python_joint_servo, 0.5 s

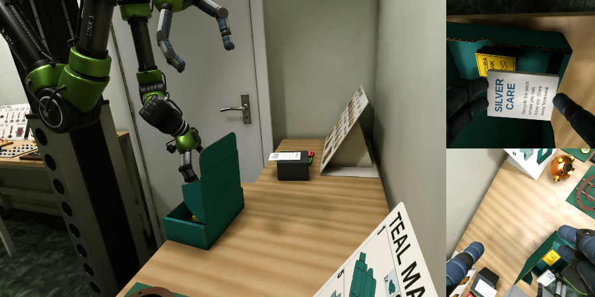R joints -8 18 129 21 -95 150, 571 -120 1267, 34 0 -94, -67 -71 -24, 80, tips 0 -49 146, 12 48 147, -12 48 146. L joints -45 -8 101 -40 -105 -44, 393 47 924, 35 -7 -93, 1 100 -7, 69, tips 0 44 145, 12 -42 147, -12 -42 147. Torso joints 792. Base. Camera 857 -548 1247, -51 80 -31, 86 50 -13
right.servo_j([-0.139, 0.323, 2.259, 0.361, -1.652, 2.614])
right.gripper.move(0.080)
right.move_thumb(0.000, -0.049, 0.146)
right.move_index(0.012, 0.048, 0.147)
right.move_middle(-0.012, 0.048, 0.146)
left.servo_j([-0.780, -0.146, 1.771, -0.690, -1.829, -0.771])
left.gripper.move(0.069)
left.move_thumb(0.000, 0.044, 0.145)
left.move_index(0.012, -0.042, 0.147)
left.move_middle(-0.012, -0.042, 0.147)
torso.move(0.792)
base.move(0.000, 0.000, 0.000)

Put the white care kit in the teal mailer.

right.servo_j([-0.141, 0.322, 2.263, 0.360, -1.654, 2.615])
right.gripper.move(0.081)
right.move_index(0.012, 0.049, 0.147)
left.servo_j([-0.842, 0.040, 1.512, -0.724, -1.843, -0.680])
left.gripper.move(0.054)
left.move_thumb(0.000, 0.030, 0.144)
left.move_index(0.012, -0.031, 0.146)
left.move_middle(-0.012, -0.031, 0.146)
